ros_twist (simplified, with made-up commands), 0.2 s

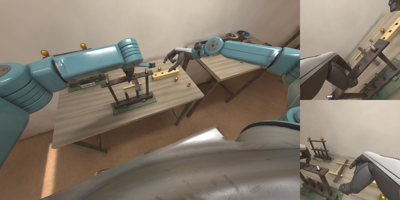R 528 -283 268, 0 70 -71, 100 0 0, 37, tips 15 11 124, 15 82 125, 6 44 74. L 527 -52 253, 1 16 -99, -100 0 -1, 13, tips 15 -27 124, 15 -66 125, 6 -45 63. Base. Head -21 57. Camera 126 -25 633, 51 -19 -84, -35 -94 0

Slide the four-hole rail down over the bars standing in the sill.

right_twist: {linear: {x: 0.000, y: 0.000, z: 0.000}, angular: {x: 0.00, y: 0.00, z: 0.00}}
right_gripper: {position: 0.037}
right_thumb: {thumb_x: 0.000, thumb_y: 0.000, thumb_z: 0.000}
right_index: {index_x: 0.000, index_y: 0.000, index_z: 0.000}
right_middle: {middle_x: 0.000, middle_y: 0.000, middle_z: 0.000}
left_twist: {linear: {x: -0.004, y: 0.003, z: -0.034}, angular: {x: 0.01, y: 0.04, z: 0.00}}
left_gripper: {position: 0.000}
left_thumb: {thumb_x: 0.000, thumb_y: 0.000, thumb_z: 0.000}
left_index: {index_x: 0.000, index_y: 0.000, index_z: 0.000}
left_middle: {middle_x: 0.000, middle_y: 0.000, middle_z: 0.000}
cmd_vel: {linear: {x: 0.000, y: 0.000}, angular: {z: 0.00}}
head: {pan: 0.00, tilt: 0.00}
